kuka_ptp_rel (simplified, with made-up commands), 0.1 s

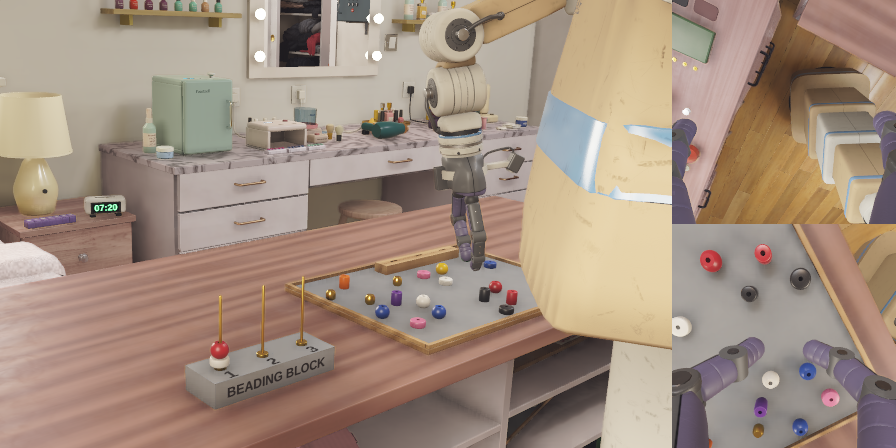R joints 100 72 -126 106 -73 -2 4, 254 -494 89, -15 -6 -99, -47 88 1, 28, tips 0 -23 146, 0 22 147. L joints 124 23 -123 78 -79 34 -131, 453 280 307, 0 0 -100, 0 -100 0, 126, tips 0 75 146, 0 -74 147. Torso joints 633. Base. Camera 55 604 410, 33 -91 -25, -93 -35 4

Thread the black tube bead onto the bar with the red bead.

R: PTP_REL {A1 -1.07, A2 1.12, A3 -0.27, A4 -2.49, A5 1.23, A6 0.16, A7 -1.89}
R: GRIP(27.5)
